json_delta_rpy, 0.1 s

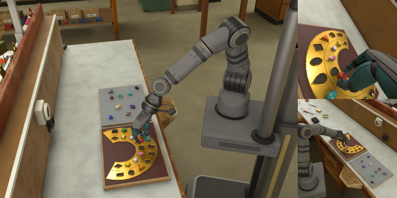R 394 310 47, 0 0 -100, 67 74 -1, 9, tips 13 23 104, 13 53 106, 5 37 55. Base. Camera 154 1106 808, 20 -79 -57, -97 -23 -3

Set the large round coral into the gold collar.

{"arm": {"position": {"x": -0.9, "y": 2.9, "z": -0.9}, "rotation": {"roll": -0.1, "pitch": 0.0, "yaw": -0.4}, "grip": 0.00}}
